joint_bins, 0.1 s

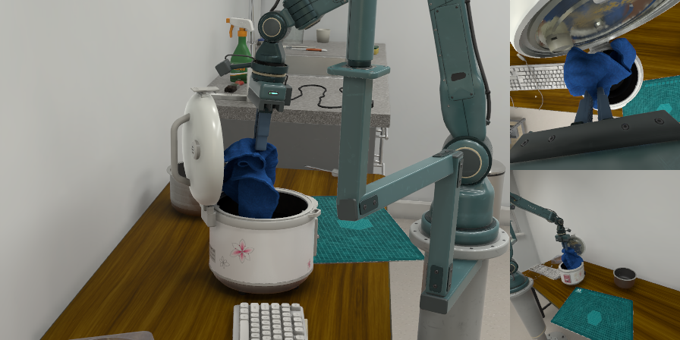R joints -12 8 115 -4 51 -25, 368 90 1052, 8 6 -99, 63 -77 1, 9. Camera -334 1418 1444, 45 -85 -28, -88 -48 2

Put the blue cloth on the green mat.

135 124 120 131 141 129 12
